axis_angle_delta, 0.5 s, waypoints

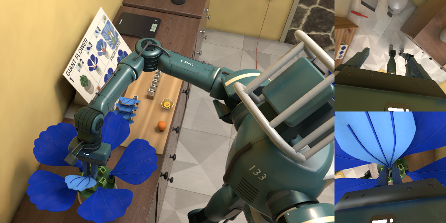R 525 -139 239, 11 23 -97, 90 -43 0, 11. L 407 235 298, 0 0 -100, 0 -100 0, 110. Base. Camera 467 447 1242, -17 -61 -78, -98 21 5

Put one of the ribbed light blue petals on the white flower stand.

right position: 0.0 0.0 -1.2; gripper: 0.9
base: 0.0 0.0 0.0
